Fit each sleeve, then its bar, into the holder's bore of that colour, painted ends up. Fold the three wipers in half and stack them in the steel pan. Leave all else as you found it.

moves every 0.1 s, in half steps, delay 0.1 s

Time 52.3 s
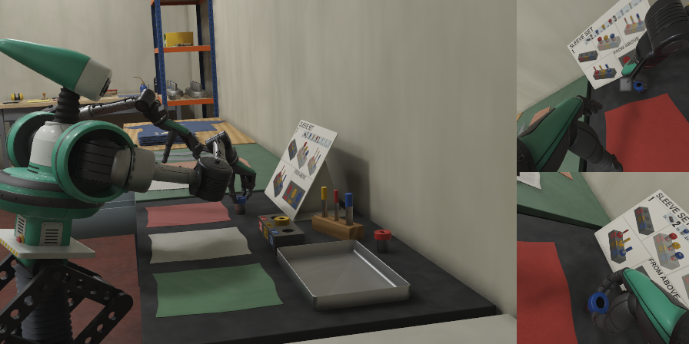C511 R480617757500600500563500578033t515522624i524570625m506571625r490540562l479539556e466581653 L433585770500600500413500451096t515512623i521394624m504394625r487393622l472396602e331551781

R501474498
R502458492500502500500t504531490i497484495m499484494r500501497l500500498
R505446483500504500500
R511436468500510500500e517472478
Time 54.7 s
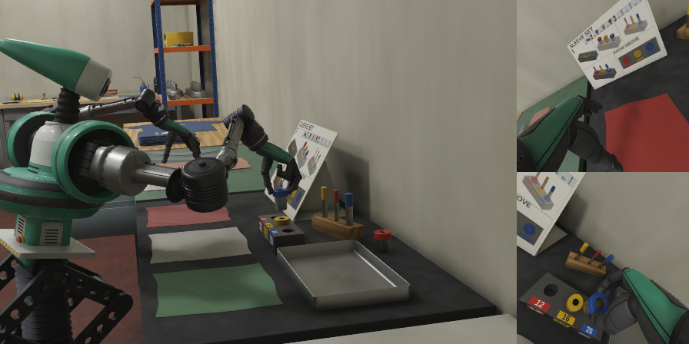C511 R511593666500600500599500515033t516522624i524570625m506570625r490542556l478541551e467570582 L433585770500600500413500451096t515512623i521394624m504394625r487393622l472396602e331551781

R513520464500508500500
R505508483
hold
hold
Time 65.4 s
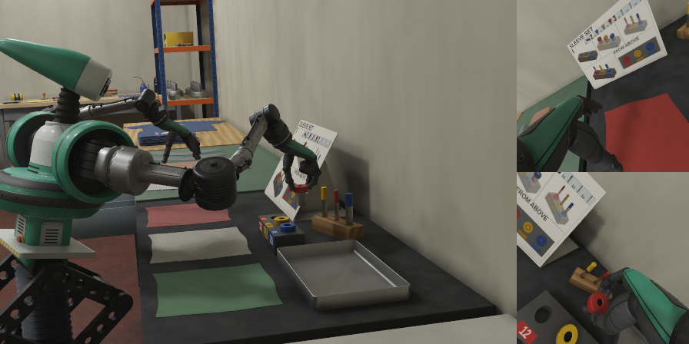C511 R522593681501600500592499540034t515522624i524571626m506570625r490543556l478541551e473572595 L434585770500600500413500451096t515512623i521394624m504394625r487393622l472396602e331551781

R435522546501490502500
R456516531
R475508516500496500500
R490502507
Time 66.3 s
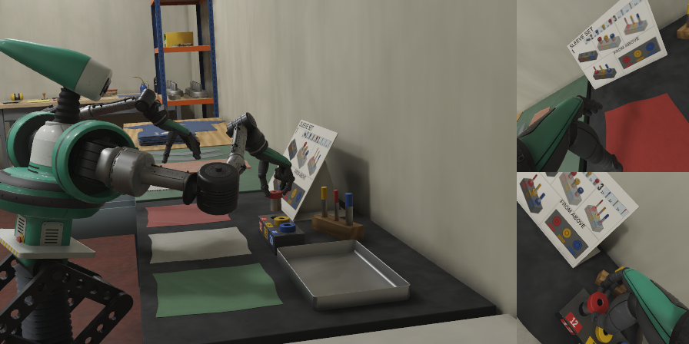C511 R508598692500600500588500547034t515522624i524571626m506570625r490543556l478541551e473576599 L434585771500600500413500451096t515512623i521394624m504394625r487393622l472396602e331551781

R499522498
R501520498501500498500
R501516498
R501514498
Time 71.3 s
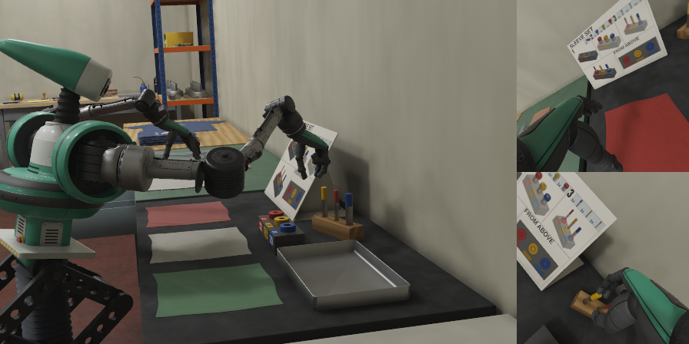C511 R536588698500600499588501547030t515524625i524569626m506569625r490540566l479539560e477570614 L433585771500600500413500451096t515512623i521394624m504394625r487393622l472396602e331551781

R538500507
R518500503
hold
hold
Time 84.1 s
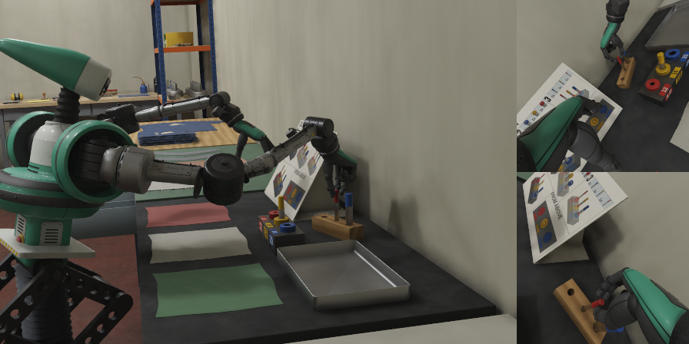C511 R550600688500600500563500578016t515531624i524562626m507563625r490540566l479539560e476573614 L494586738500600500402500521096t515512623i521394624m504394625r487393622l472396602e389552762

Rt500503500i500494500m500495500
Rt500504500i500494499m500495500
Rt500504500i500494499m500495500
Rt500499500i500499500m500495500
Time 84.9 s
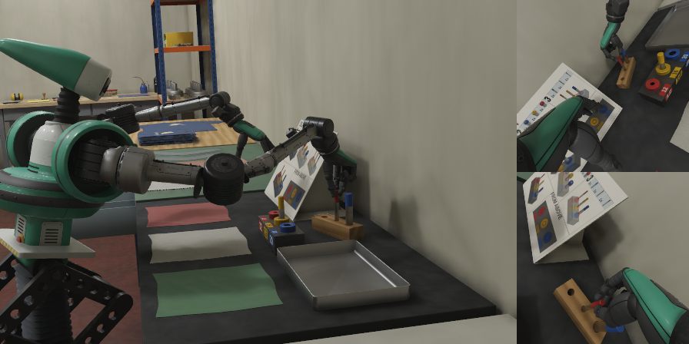C511 R550600688500600500563500578004t515536624i524554626m506555625r490540565l479539558e476573614 L494586738500600500402500521096t515512623i521394624m504394625r487393622l472396602e389552762

Ri499495498m500495498r500500497
R500492500i498494498r500500497l501501498
R500480500r500500497l500500498
R500464500r500500497l500500498
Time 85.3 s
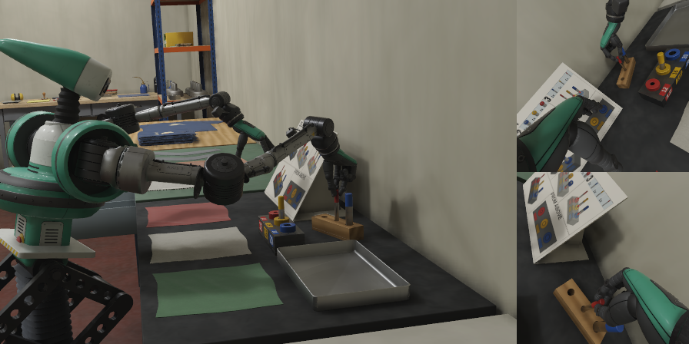C511 R550599688500600500563500578003t515536624i524554626m506555625r490540561l479540556e476573614 L494586738500600500402500521096t515512623i521394624m504394625r487393622l472396602e389552762

R498452499r500500497l500500498e505474504
R494444500t501510497l500501498
R485438500500498500500t501511496i499493497m500494497r500501498l500501498
R472428504500494500500t501513496l500501498
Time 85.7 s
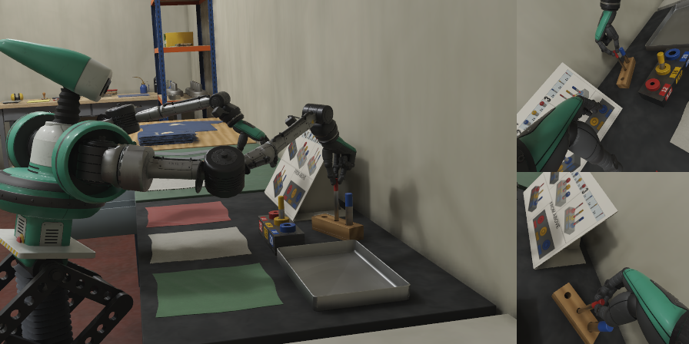C511 R549588688500600500562500578003t515536624i523553626m506555625r491540558l479540553e477568614 L494586738500600500402500521096t515512623i521394624m504394625r487393622l472396602e389552762

R453416505500490500500
R431420507500488500500r499501499l500501499
R408438509500486500500m499493497
R393466510500486500500
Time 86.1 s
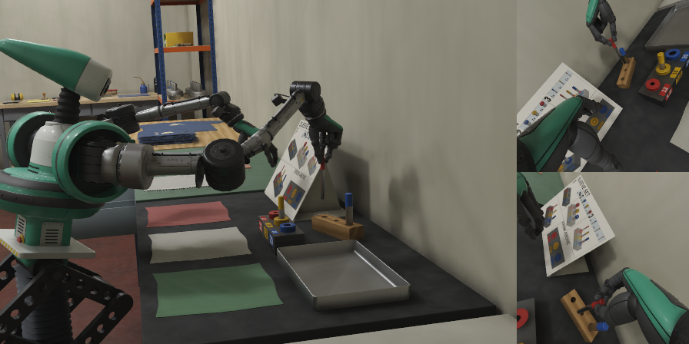C511 R538574689501600500557500582003t515536624i524553625m507555625r490541557l478541551e477565613 L494586738500600500402500521096t515512623i521394624m504394625r487393622l472396602e389552762

R386492513499486502500r500502499e493512454
R390514512499488502500
R402530509499490502500
R421534506501492502500
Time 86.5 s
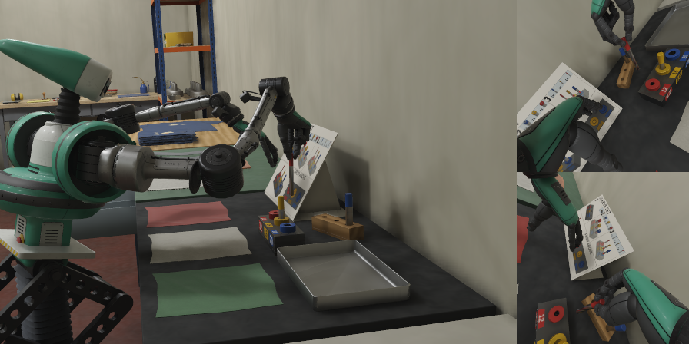C511 R517574691501600500550499587002t515537624i524553625m506555625r490543556l478542551e476567604 L494586738500600500402500521096t515512623i521394624m504394625r487393622l472396602e389552762

R448530506501494502500
R472518502499496502500
R489508501
hold
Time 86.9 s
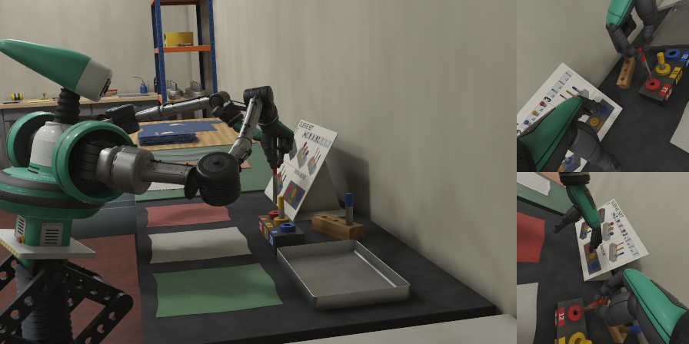C511 R507579692501600500546500589002t515537624i524553625m506555625r490543556l478542551e474570599 L494586738500600500402500521096t515512623i521394624m504394625r487393622l472396602e389552762

hold
hold
R498508499501500498500
R496518499502500494500
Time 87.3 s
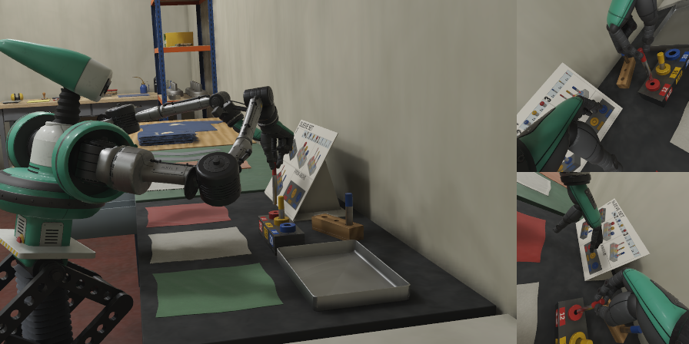C511 R507579692500600500546500589002t515537624i524553625m506555625r490543556l478542551e474570599 L494586738500600500402500521096t515512623i521394624m504394625r487393622l472396602e389552762

R495524496502500494500
R497522497501500496500
R498518499
R500516500501500498500
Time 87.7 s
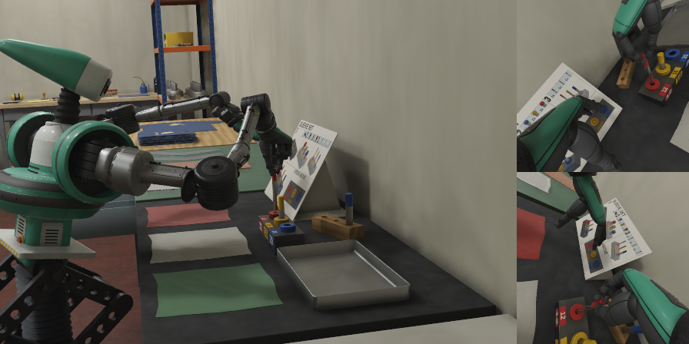C511 R507584692504600501546497589002t515537624i524553625m506555625r490543556l478542551e473572596 L494586738500600500402500521096t515512623i521394624m504394625r487393622l472396602e389552762

R498512499
R498510499
R498506499
hold
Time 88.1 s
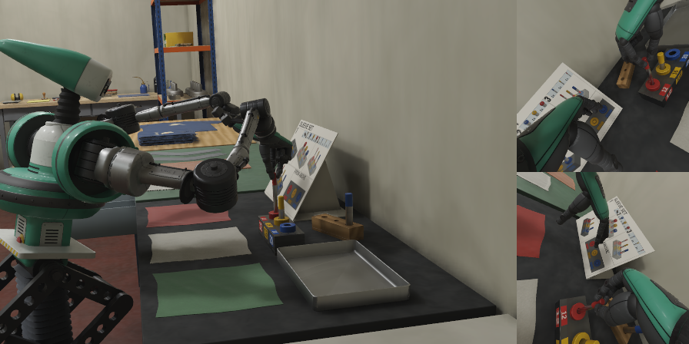C511 R507586692504600501546497589002t515537624i524553625m506555625r490543556l478542551e473573595 L494586738500600500402500521096t515512623i521394624m504394625r487393622l472396602e389552762

hold
hold
R500508500
R500522500
R498538499
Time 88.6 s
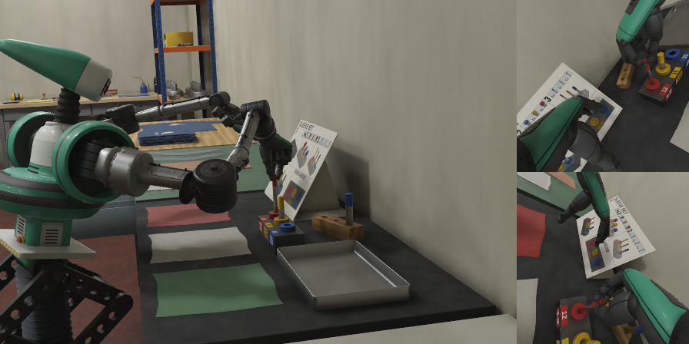C511 R507588692504600501546497589002t515537624i524553625m506555625r490543556l478542551e472573595 L494586738500600500402500521096t515512623i521394624m504394625r487393622l472396602e389552762

R499544498
R499542498
R498534499
R499524502
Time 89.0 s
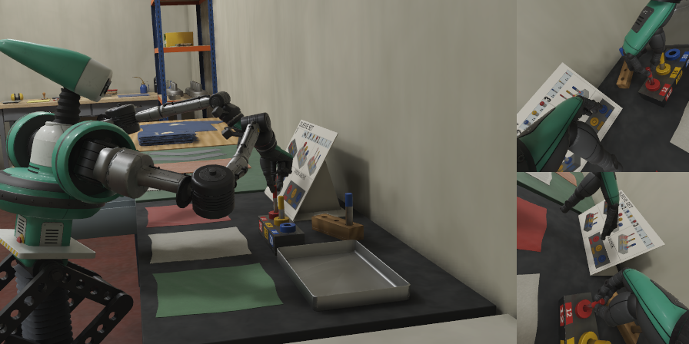C511 R507596692504600501546497589002t515537624i524553625m506555625r490543556l478542551e471576593 L494586738500600500402500521096t515512623i521394624m504394625r487393622l472396602e389552762

R500516500
hold
Rt501509497i498495498m500495497
Rt500503499i499498499m500498499
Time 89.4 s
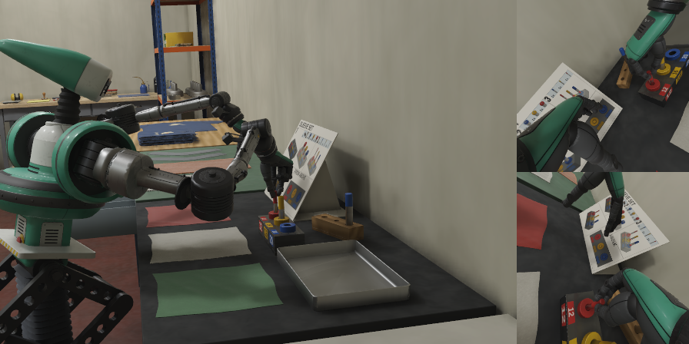C511 R507599692504600501546497589002t515537624i524553625m506555625r490543556l478542551e471577592 L494586738500600500402500521096t515512623i521394624m504394625r487393622l472396602e389552762

Rt500499500i500501500m500501500
Rt500499500i500501500m500501500
Rt500498500i500502500m500502500
Rt500498500i500502500m500502500
Rt500495500i500507500m500507500r500499501l500499501
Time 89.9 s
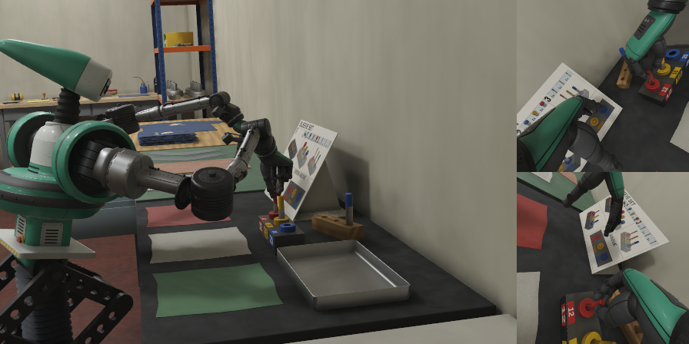C511 R507599692504600501546497589007t515534624i524555625m506557625r490543556l478542551e471577592 L494586738500600500402500521096t515512623i521394624m504394625r487393622l472396602e389552762

Rt500492500i500512500m500510500r500499502l500500503
Rt500494500i500510500r500498506l500499503
Rm500504500r500499504l501498506
Rr500499507
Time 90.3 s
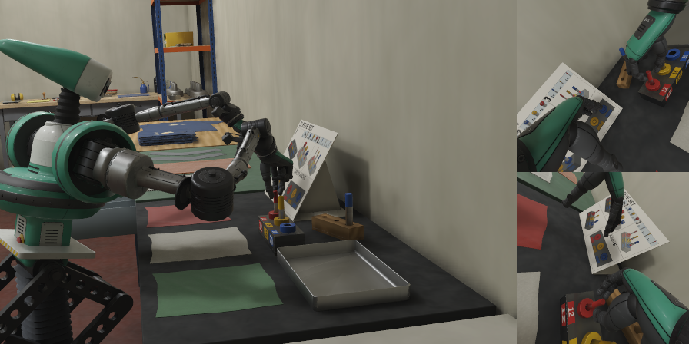C511 R507599692504600501546497589025t515527624i524566625m506567625r490541560l478541554e471577592 L494586738500600500402500521096t515512623i521394624m504394625r487393622l472396602e389552762

R500498500l500500503
Rr500499503l500500502
Rr500500501
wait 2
R498488499
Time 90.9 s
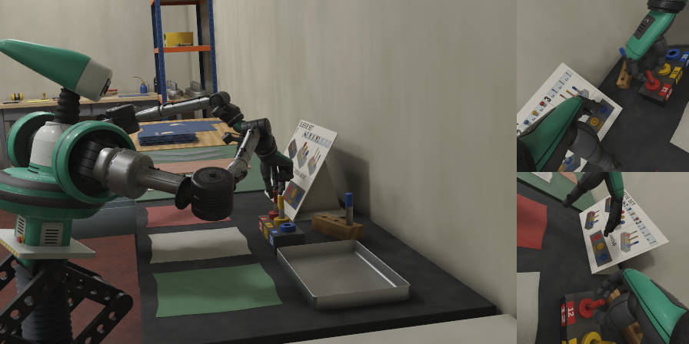C511 R507599692504600501546497589026t515526624i524567625m506567625r490540566l478539559e471577592 L494586738500600500402500521096t515512623i521394624m504394625r487393622l472396602e389552762

R500474500
R504460499
R512458495t500497500i500503500m500503500
R528470491500506500500t500496500i500504500m500504500e505484506
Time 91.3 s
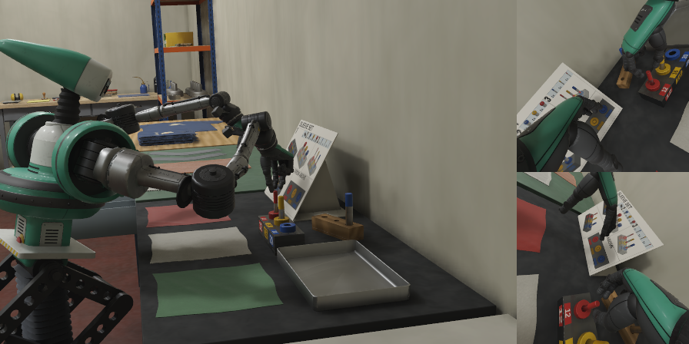C511 R507594692504600501546497589026t515526624i524567625m506567625r490540566l478539559e471576593 L493586738500600500402500521096t515512623i521394624m504394625r487393622l472396602e389552762

R544484486499512502500
R569492478499518502500
R589496472499520502500
R603494468499524502500
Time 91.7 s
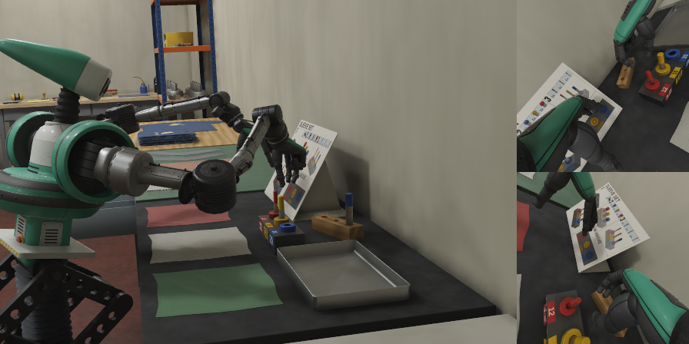C511 R518590688503600501554498584034t514522624i524571625m506571625r490540566l478539559e472574595 L493586738500600500402500521096t515512623i521394624m504394625r487393622l472396602e389552762

R608494465499524502500
R610494465499524502500
R608494465500524500500
R599494468500524500500
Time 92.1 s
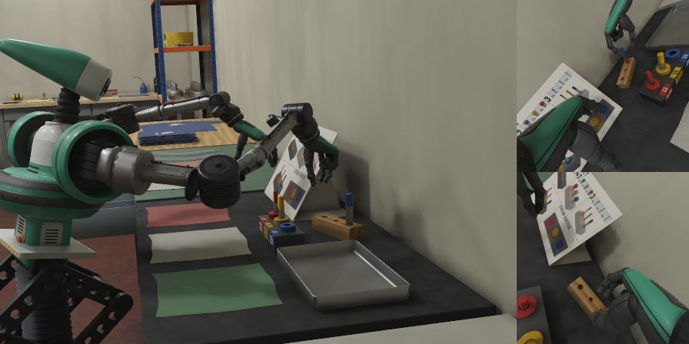C511 R540589682500600500567500574034t514522624i524571625m506571625r490540566l478539559e474572601 L494586738500600500402500521096t515512623i521394624m504394625r487393622l472396602e389552762

R588494471500520500500
R564494481500514500500
R541496487499510498500
R518498495
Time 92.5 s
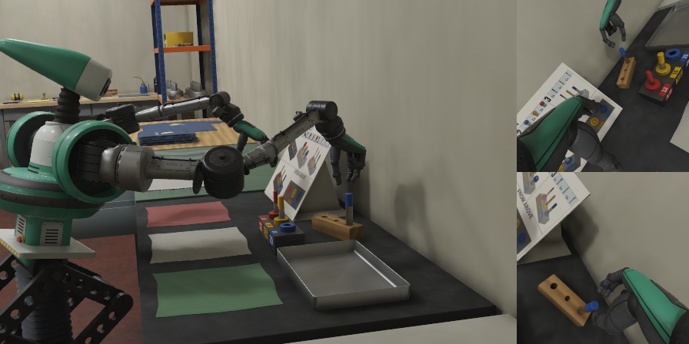C511 R556588677499600500576500565034t514522624i524571625m506571625r490540566l478539559e476569610 L494586738500600500402500521096t515512623i521394624m504394625r487393622l472396602e389552762

hold
hold
R500512500
R500524500
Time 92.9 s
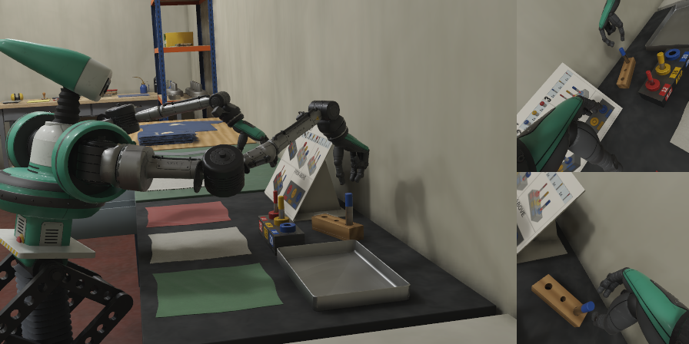C511 R557588676500600500577500564034t514522624i524571625m506571625r490540566l478539559e477568611 L493586738500600500402500521096t515512623i521394624m504394625r487393622l472396602e389552762

R500538500
R500542500
R500542500e497512489
R500532500
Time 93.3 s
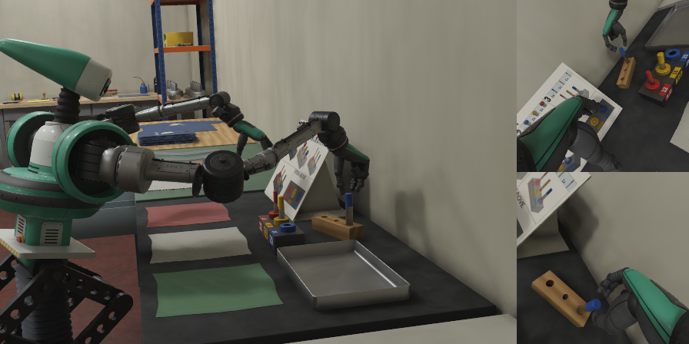C511 R557596676500600500577500564034t514522624i524571625m506571625r490540566l478539559e476571610 L494586738500600500402500521096t515512623i521394624m504394625r487393622l472396602e389552762

R498518499
hold
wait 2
Rt501506500i500495500m500495500
hold
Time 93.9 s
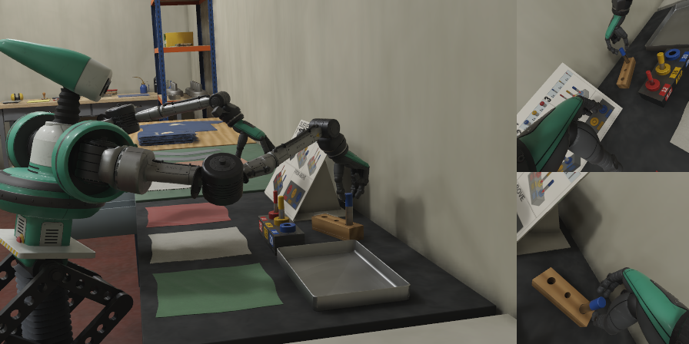C511 R557600676500600500577500564034t514522624i524571625m506571625r490540566l478539559e476572608 L493586738500600500402500521096t515512623i521394624m504394625r487393622l472396602e389552762

Ri500495500m500495500
Rt500504500i500495500m500495500
Rt500504500i500495500m500495500
Rt500504500i500495500m500494500
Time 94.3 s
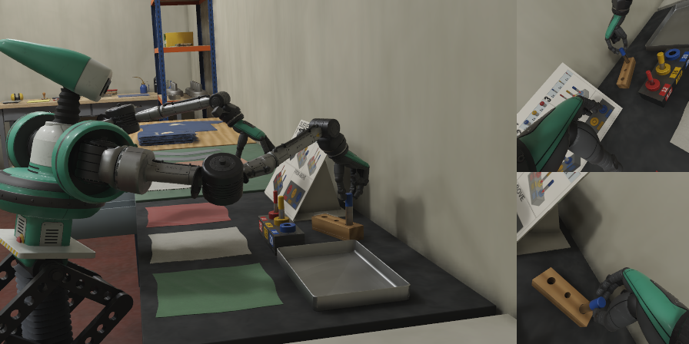C511 R557600676500600500577500564021t515529624i524565625m506565626r490540566l478539559e476572608 L494586738500600500402500521096t515512623i521394624m504394625r487393622l472396602e389552762

Rt500504500i500495500m500494500
Rt500499500i500494500m500494500
Rt500503499i499498499m500498499
Rt501510497i499498498m500497497r500500499l501500499
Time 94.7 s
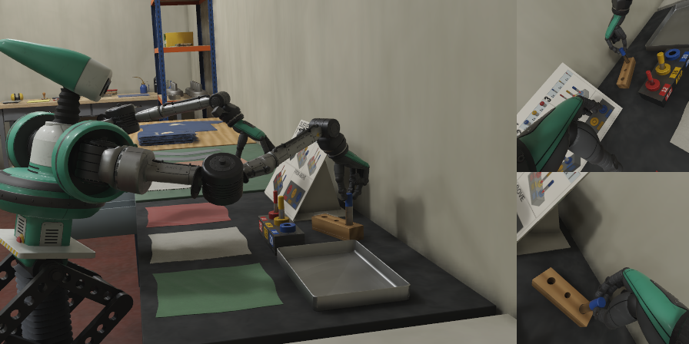C511 R557599676500600500577500564014t515530625i524559626m506559626r490540566l478539559e476572608 L493586738500600500402500521096t515512623i521394624m504394625r487393622l472396602e389552762

Rt501517495i499497498m499496497r500500497l501500497
Rt501516495i499494498m499494497
Rt501514496r500500497l501500497
Rt501513496i498492497r500500497
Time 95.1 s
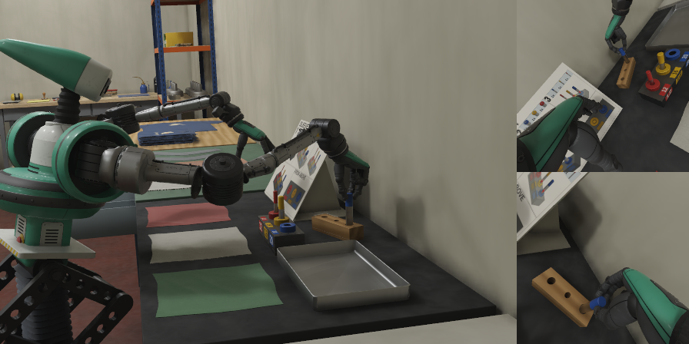C511 R557600676500600500577500564012t515533624i524560625m506559625r490540563l479539557e476572608 L494586738500600500402500521096t515512623i521394624m504394625r487393622l472396602e389552762

R500492500l500500498 L499500498500502500500
R500482500r500500497l500500498 L493504494500506500500
R500468500 L486510485500512500500
R498454499i499493498r500501497l500501498 L478518477500518500500
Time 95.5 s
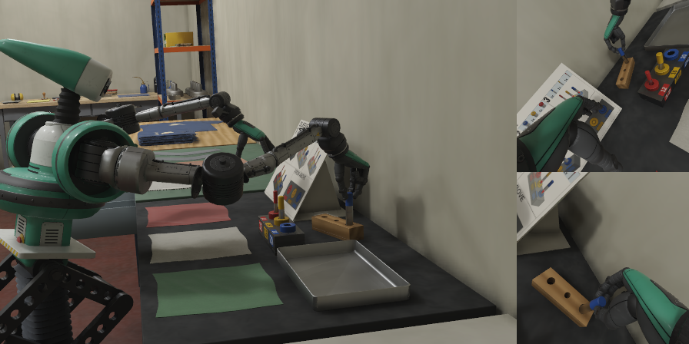C511 R557599676500600500577500564012t515533624i524560625m506559625r490540560l479539554e476572609 L493586737500600500403500523096t515512623i521394624m504394625r487393622l472396602e389552763

R496444499 L468526466498524499500e485512514
R490442497500496500500 L462532460498530499500
R479436492500492500500r499501499l500501499 L462532460500530500500
R465428486500486500500 L465532463500528500500
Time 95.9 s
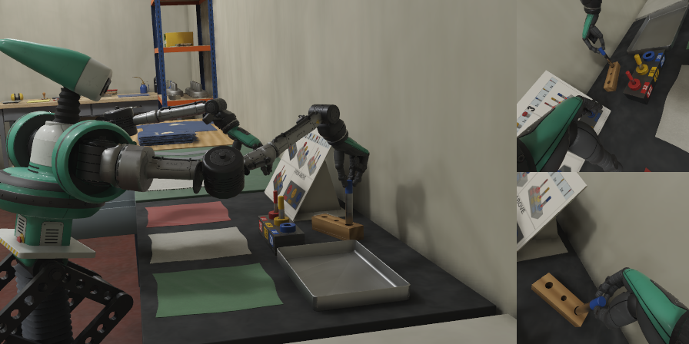C511 R556588676500600500576500565012t515533624i524560625m506559625r490541557l479540552e476567609 L487592730501600500409501540096t515512623i521394624m504394625r487393622l472396602e385556766

R448422479500482500500 L474524469500522500500
R431426472502480501500r500501499l500501499 L481514480499516502500
R416446465499478502500 L489506488
R405470460499478502500 L493502494
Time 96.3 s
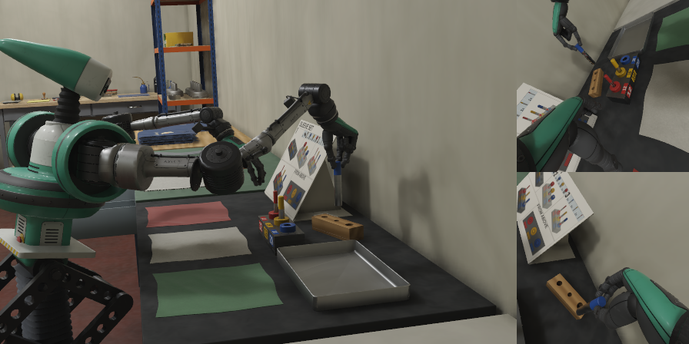C511 R547575672501600500568499573012t515533624i524560625m506559625r490542557l478541551e476565603 L482597725500600500415500552096t515512623i521394624m504394625r487393622l472396602e385559767

R400492456499476502500e469506412
R398508456501476502500e461502405
R405520460501478502500
R418530466499482502500
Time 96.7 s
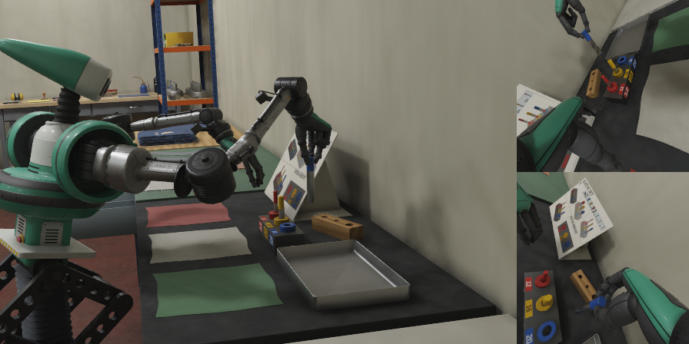C511 R528572664501600500556499583012t515533624i524560625m506559625r490542556l478542551e470566586 L482597724500600500415500553096t515512623i521394624m504394625r487393622l472396602e384559767

R436528475499486502500
R457524483499490502500
R478514491
hold
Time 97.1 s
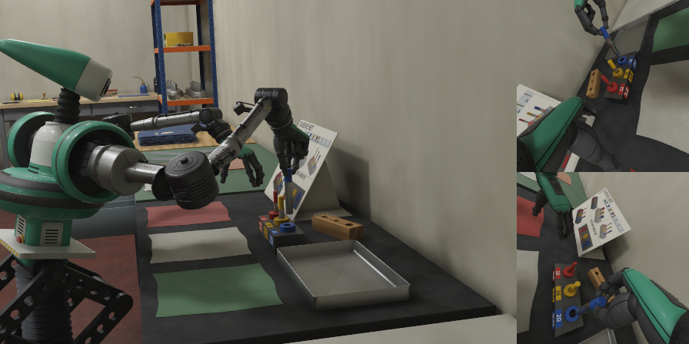C511 R515578658501600500547500588012t515533624i524560625m506559625r490542556l478542551e462565573 L482597724500600500415500553096t515512623i521394624m504394625r487393622l472396602e384559767

R498498499
hold
hold
hold
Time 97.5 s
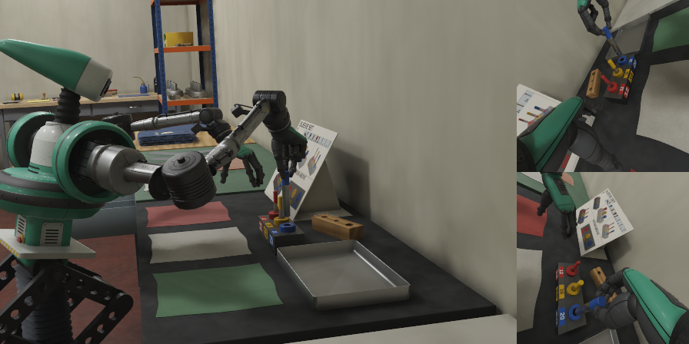C511 R514579658501600500547500589012t515533624i524560625m506559625r490542556l478542551e461565572 L482597724500600500415500553096t515512623i521394624m504394625r487393622l472396602e385559767

hold
hold
hold
R498508499 L498498499
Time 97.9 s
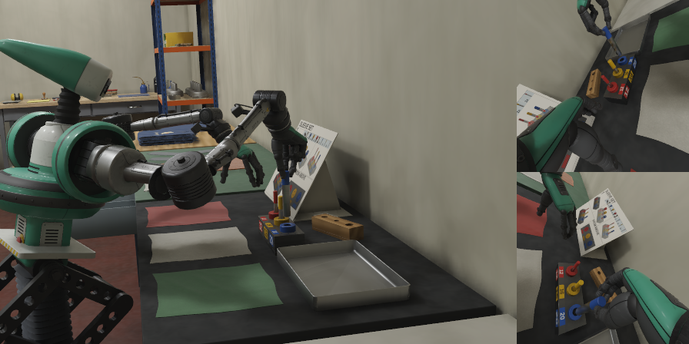C511 R514579658500600500547500588012t515533624i524560625m506559625r490542556l478542551e461565572 L482597724500600500415500553096t515512623i521394624m504394625r487393622l472396602e385559767

R496518499502500499500
R497524497503500497500
R499520498
R498516499t500512496i498492497r500501500
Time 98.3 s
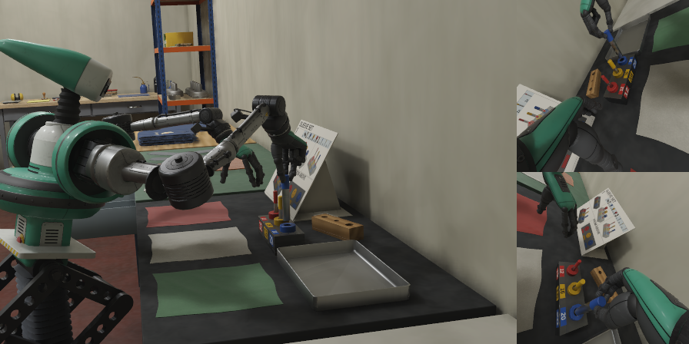C511 R513582658501600501547499588012t515533624i524560625m506559625r490542556l478542551e459564570 L482597724500600500415500553096t515512623i521394624m504394625r487393622l472396602e384559767

R499514502
R500512500
R500510500
R498504499
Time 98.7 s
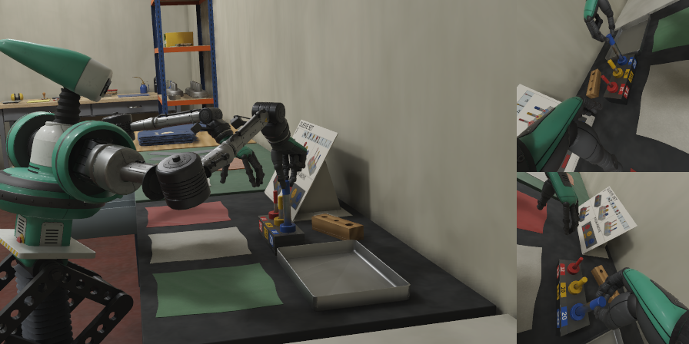C511 R514586658502600501547498588012t514532624i523560625m506559625r490543556l478542551e458564569 L482597724500600500415500553096t515512623i521394624m504394625r487393622l472396602e384559767

hold
hold
hold
R498508499
R498520499
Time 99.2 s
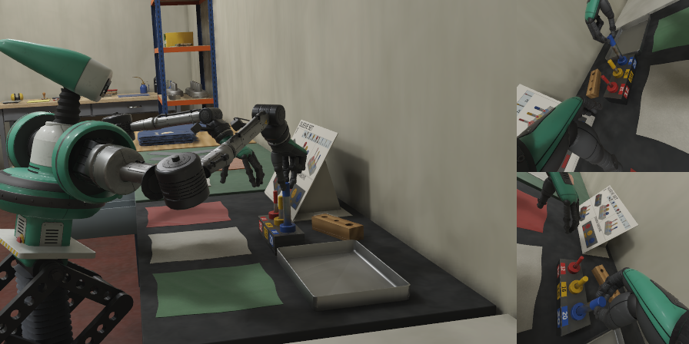C511 R514587658502600501547498588012t514532624i523560625m506559625r490543556l478542551e458564569 L482597724500600500415500553096t515512623i521394624m504394625r487393622l472396602e384559767

R498536499
R500542500
R501542498
R499532498
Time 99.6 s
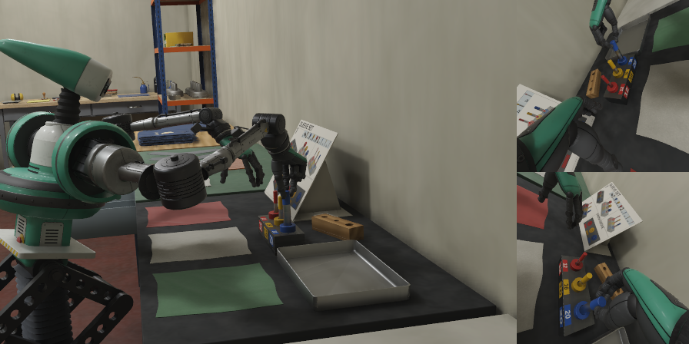C511 R513593658502600501547498588012t514532624i523560625m506559625r490543556l478542551e457564567 L482597724500600500415500553096t515512623i521394624m504394625r487393622l472396602e384559767

R498522499
R498514499
hold
Rt501510497i499494498m500496498
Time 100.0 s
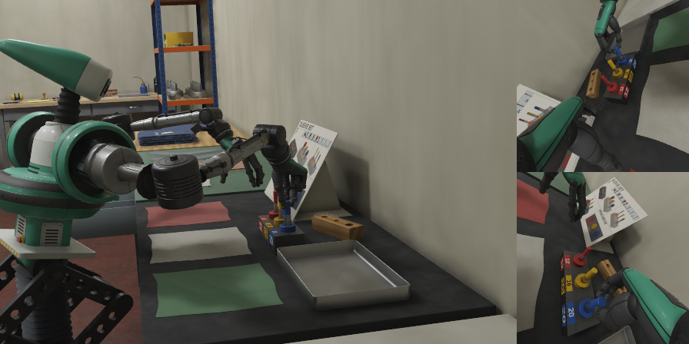C511 R514599658502600501547498588012t514532624i523560625m506559625r490543556l478542551e456564566 L482597724500600500415500553096t515512623i521394624m504394625r487393622l472396602e384559767

Rt500503499i500498499m500499499
Rt500499500i500501500m500501500
Rt500499500i500501500m500501500
Rt500498500i500502500m500502500
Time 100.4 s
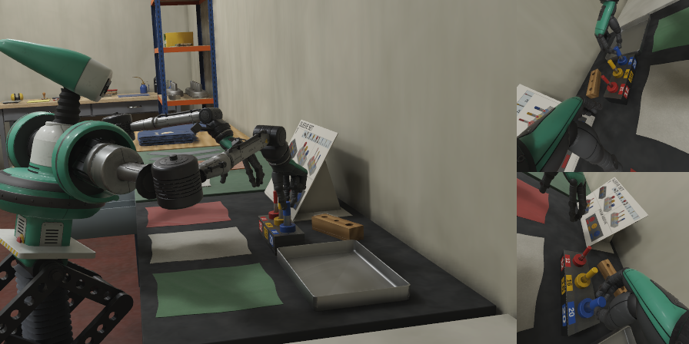C511 R514599658502600501547498588014t514531624i524561625m506560625r490543556l478542551e456564566 L482597724500600500415500553096t515512623i521394624m504394625r487393622l472396602e384559767

Rt500498500i500502500m500502500
R499498502t500495500i500506500m500507500r500499501l500499501
Rt501493500i500508500m500509500r500500503
Rr500499504l501498505
